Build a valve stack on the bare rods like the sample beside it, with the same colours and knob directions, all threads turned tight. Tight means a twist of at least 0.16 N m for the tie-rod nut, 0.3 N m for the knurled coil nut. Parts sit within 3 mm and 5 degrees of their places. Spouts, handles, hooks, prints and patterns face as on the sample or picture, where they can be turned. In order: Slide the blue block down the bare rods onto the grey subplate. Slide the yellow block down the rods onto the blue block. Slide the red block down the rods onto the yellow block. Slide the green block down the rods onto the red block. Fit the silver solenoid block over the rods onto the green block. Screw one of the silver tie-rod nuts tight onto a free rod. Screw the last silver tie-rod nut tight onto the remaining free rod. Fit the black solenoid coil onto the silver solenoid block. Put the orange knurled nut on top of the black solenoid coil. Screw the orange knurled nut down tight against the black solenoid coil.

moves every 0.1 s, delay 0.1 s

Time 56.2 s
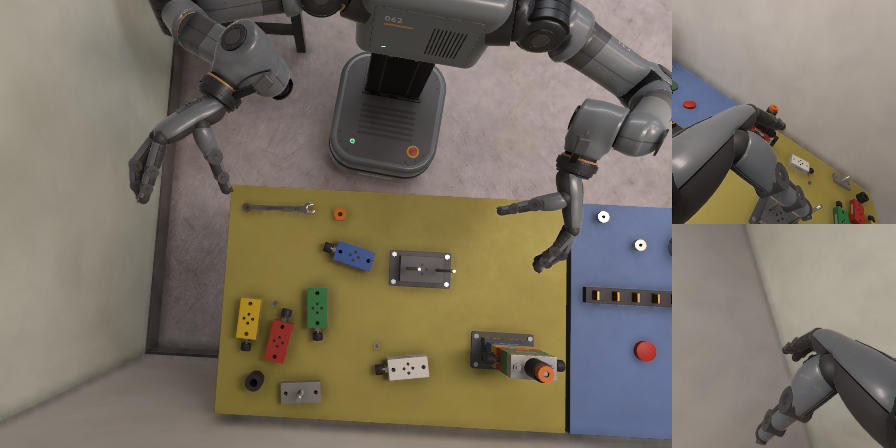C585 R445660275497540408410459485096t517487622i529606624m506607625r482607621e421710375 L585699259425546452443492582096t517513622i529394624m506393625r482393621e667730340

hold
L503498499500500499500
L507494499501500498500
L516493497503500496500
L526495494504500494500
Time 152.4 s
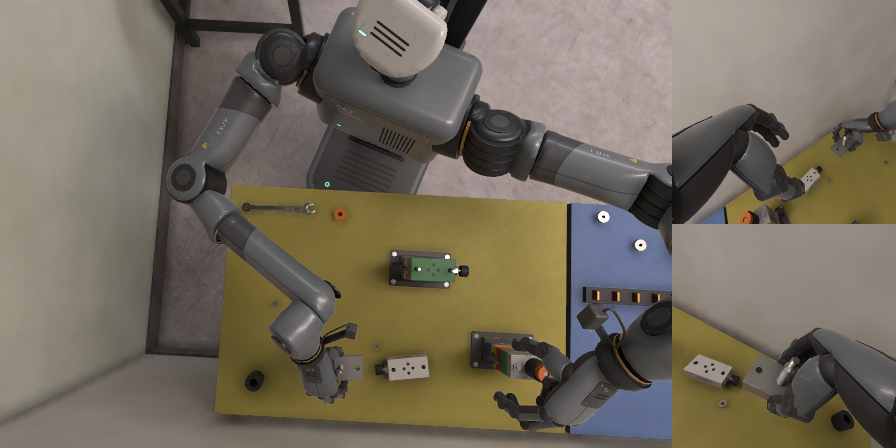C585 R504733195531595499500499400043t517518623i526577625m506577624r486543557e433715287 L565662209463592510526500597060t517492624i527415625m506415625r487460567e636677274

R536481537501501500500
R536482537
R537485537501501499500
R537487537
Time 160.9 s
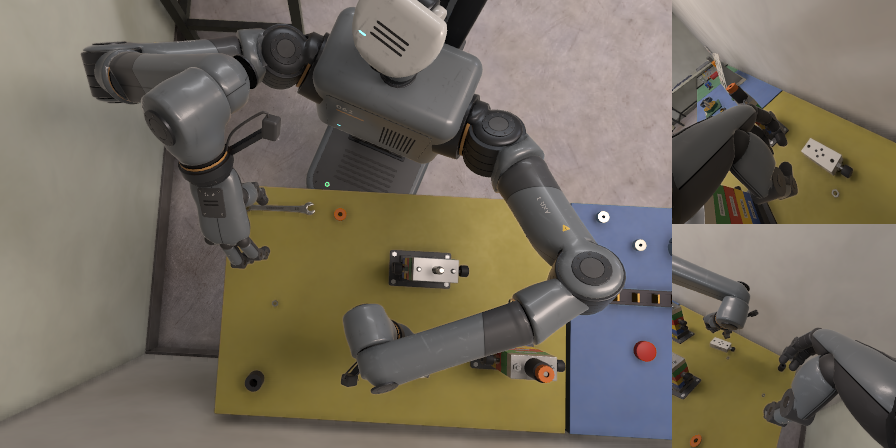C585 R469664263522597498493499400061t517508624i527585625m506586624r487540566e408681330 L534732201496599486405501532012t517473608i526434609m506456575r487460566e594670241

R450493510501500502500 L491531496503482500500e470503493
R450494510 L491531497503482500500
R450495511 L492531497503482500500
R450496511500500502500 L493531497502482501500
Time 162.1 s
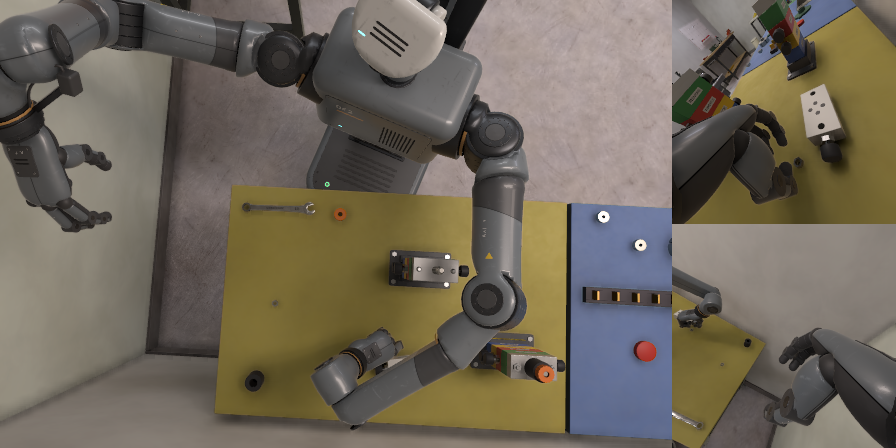C585 R413662275518598499494500400061t517508624i527585625m506586624r487540566e405685355 L526772198501600498411500454012t517473608i526434609m506456575r487460566e569693231

hold
L500501500500499500500
hold
hold
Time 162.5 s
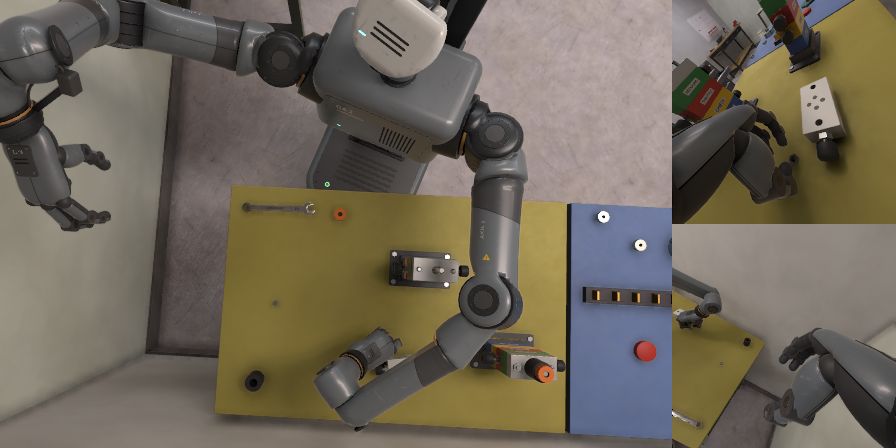C585 R412662275518598499494500400061t517508624i527585625m506586624r487540566e405686356 L526775198500600500413500450012t517473608i526434609m506456575r487460566e568695231

hold
L500504499
L500508499
L500510500
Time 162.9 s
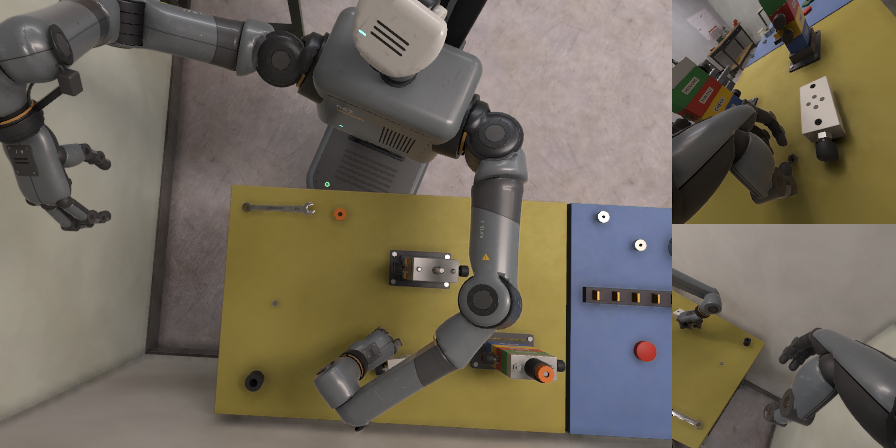C585 R413662275518598499494500400061t517508624i527585625m506586624r487540566e405686356 L526776197500600499414500450012t517473608i526434609m506456575r487460566e568696231

L500511500
L500510500t500497499i500503499m500500499r500500499
L500508500t500500499i500500501m500501500r500500501
L500504500t500498499i500502499r500500499
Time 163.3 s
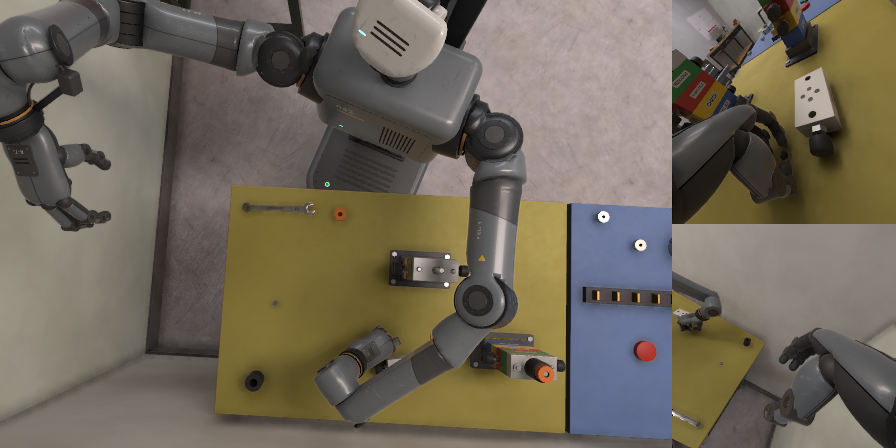C585 R413662275518598499494500400061t517508624i527585625m506586624r487540566e405686356 L526780197500600500414500450010t517472607i526435608m506456574r487460566e567699231

L501502500t500501500i500499500m500500501r500500501
Lt500499500i500503500
Lt500497501i500504501
L500501500t500496501
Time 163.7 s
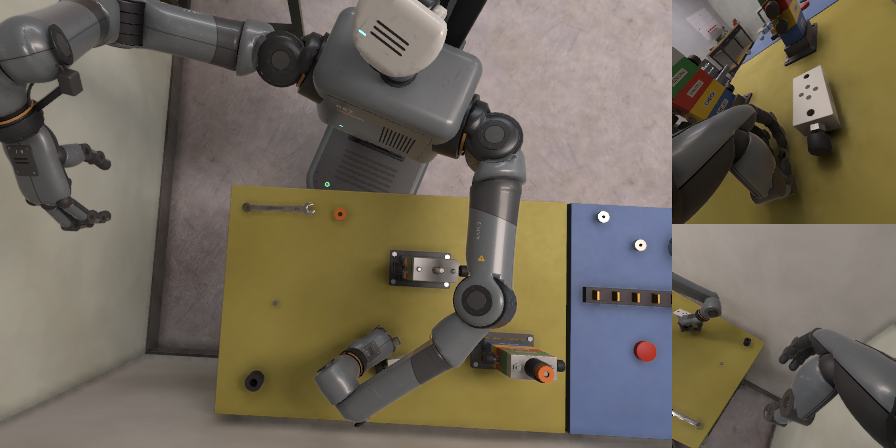C585 R413662275518598499494500400061t517508624i527585625m506586624r487540566e405686356 L526781197500600499414500450009t517472607i525437608m506456575r487460567e567699231

Li500505500
Lt500498500i500505500
Lt500498500i500505500
Lt500501500i500501500
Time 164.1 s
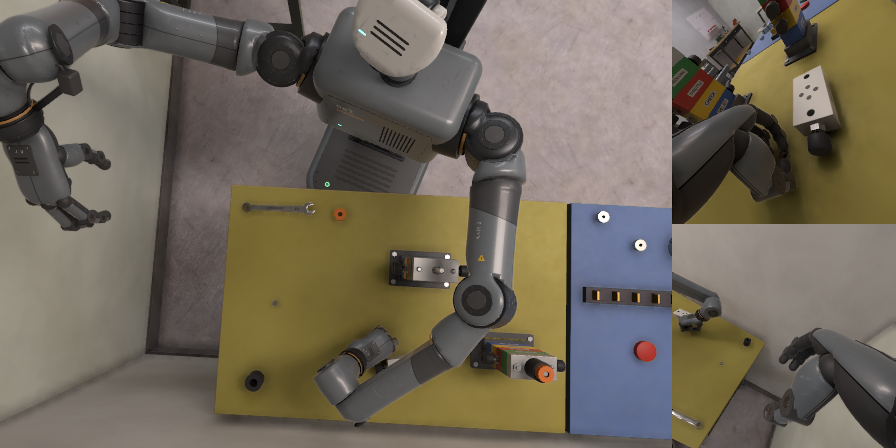C585 R413662275518598499494500400061t517508624i527585625m506586624r487540566e405686356 L526781197500600499414500450003t518468608i525442609m506456575r487460567e567699231

Lt500499498i500502498m500500498r500500498
Lt501496498i500504497m500500497r500500497
Lm500500497r500500497
Lt501494498i500505498m500500497r500500497
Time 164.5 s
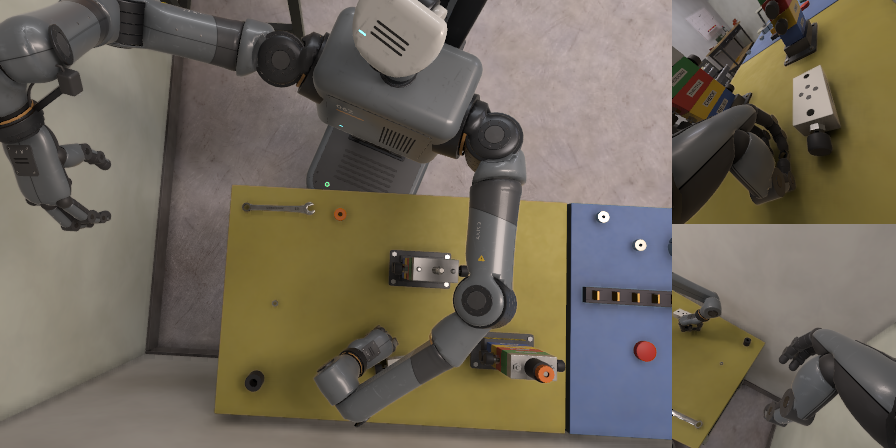C585 R413662275518598499494500400061t517508624i527585625m506586624r487540566e405686356 L526781197500600499414500450002t517468607i525443608m506456573r487460565e567699231

Lm500500497r500500497
Lm500500497r500500497
Lt501495499m500500497r500500497
hold
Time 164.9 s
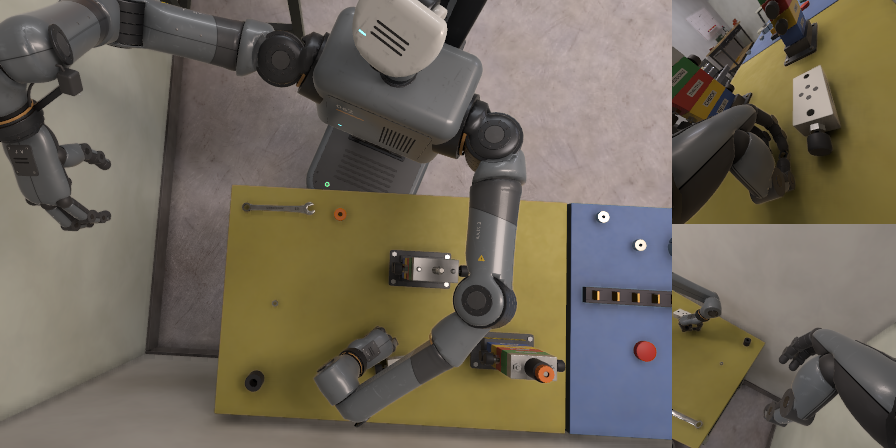C585 R413662275518598499494500400061t517508624i527585625m506586624r487540566e405686356 L526781197500600499414500450002t517468607i525443608m506456569r487460561e567699231

L500500500m500500497r500499497
L500495500500499500500
L500489501500497500500m500500497r500499498
L500481501500494500500t501494498i500506497m500500497r500499499
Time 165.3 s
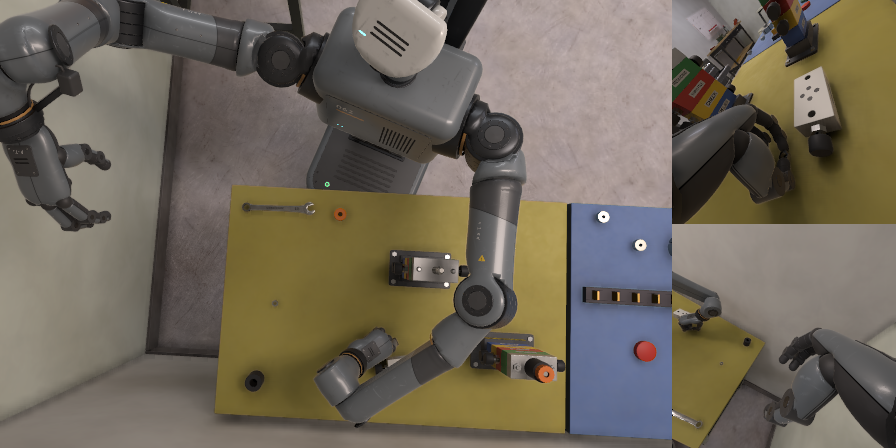C585 R413662275518598499494500400061t517508624i527585625m506586624r487540566e405686356 L526779197501600499414500449002t517468607i525443609m506456566r487459558e567699231

L501475501500491500500
L501472502500489500500
L502471504500486500500
L502470506500484500500
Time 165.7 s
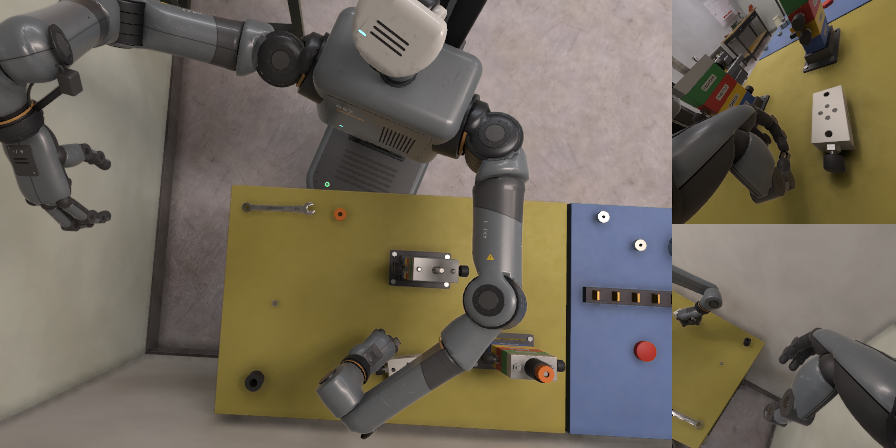C585 R413662275518598499494500400061t517508624i527585625m506586624r487540566e405686356 L526769198501600499423500437002t517468607i525443609m506456563r487458557e570695231

L503469508500483500500e512485502
L504470510501483500500
L505471512501482500500
L506473513500482500500
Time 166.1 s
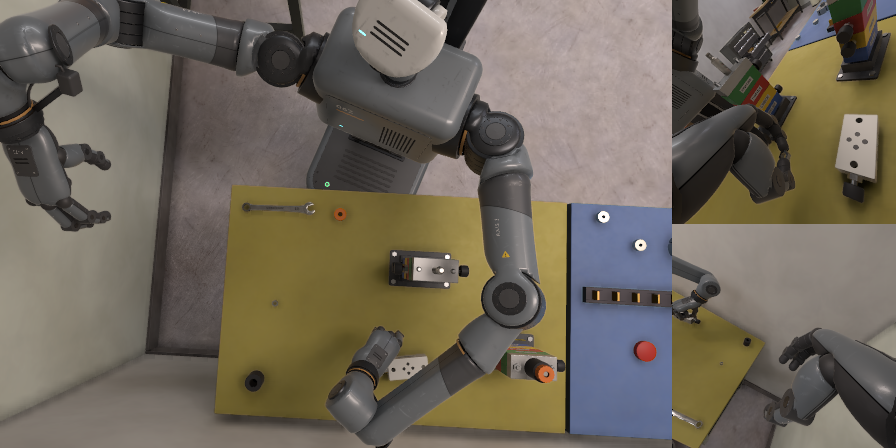C585 R413662275518598499494500400061t517508624i527585625m506586624r487540566e405686356 L527755202500600499441500419002t517468607i525443609m506456563r487458557e576689232

L506474514500482500500
L506475516501482500500
L507476518501482500500
L508477519500482500500
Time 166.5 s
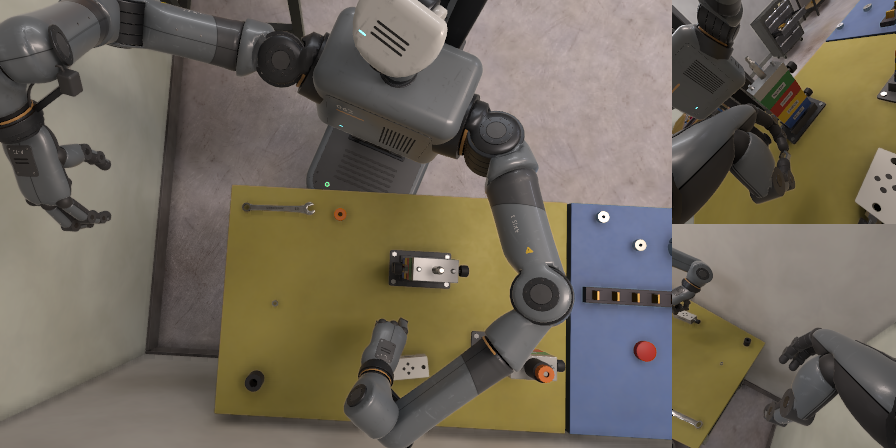C585 R413662275518598499494500400061t517508624i527585625m506586624r487540566e405686356 L530744209501600499466500406002t517468607i525443609m506456563r487458557e585684234

L509478520500482500500
L509480522501482500500
L509482523501482501500
L510484524501481501500
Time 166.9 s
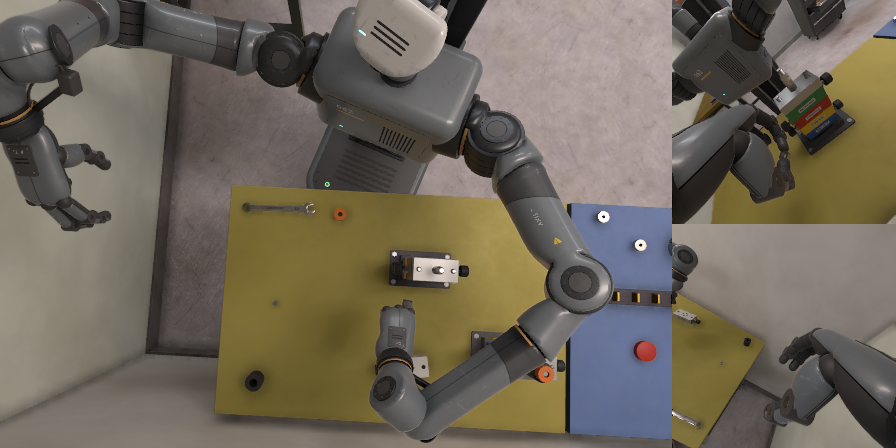C585 R413662275518598499494500400061t517508624i527585625m506586624r487540566e405686356 L534735218501600499493499400002t517468607i525443609m506456563r487458557e598680238

L510485525501481500500
L511487526501482500500e529493520
L511488527500482500500
L511491528500482500500
